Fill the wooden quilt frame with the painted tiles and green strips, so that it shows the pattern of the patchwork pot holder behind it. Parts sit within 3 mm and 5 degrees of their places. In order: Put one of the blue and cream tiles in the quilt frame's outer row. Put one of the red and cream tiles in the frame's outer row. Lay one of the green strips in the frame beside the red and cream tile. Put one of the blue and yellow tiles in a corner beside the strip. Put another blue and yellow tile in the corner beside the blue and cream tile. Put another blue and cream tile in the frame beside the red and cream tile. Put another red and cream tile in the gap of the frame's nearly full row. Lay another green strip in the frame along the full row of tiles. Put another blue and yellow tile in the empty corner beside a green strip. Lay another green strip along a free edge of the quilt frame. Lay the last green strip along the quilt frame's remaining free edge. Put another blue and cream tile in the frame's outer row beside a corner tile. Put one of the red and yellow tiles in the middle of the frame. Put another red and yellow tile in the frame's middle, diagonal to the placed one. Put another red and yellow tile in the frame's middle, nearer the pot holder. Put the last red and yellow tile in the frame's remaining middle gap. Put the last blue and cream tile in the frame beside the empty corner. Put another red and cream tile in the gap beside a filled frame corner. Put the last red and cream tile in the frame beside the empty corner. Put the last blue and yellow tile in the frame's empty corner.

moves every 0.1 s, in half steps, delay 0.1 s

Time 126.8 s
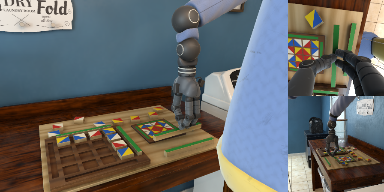C518 R536583428500600501550500413000t500490676i515507678m485507677e617450483

R413498426500502500500
R414500425
R410494426499502501500e379512482
R414498428499502501500e386510477
R412498428e385510471
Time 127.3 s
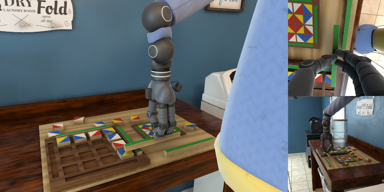C518 R513583410500600500548500412000t500490676i515507678m485507677e581451480

R410496426e385510466
R413496426500502500500e391510463
R413498426e398514461
R419500432500502503500e410512459
R426504438500502503500
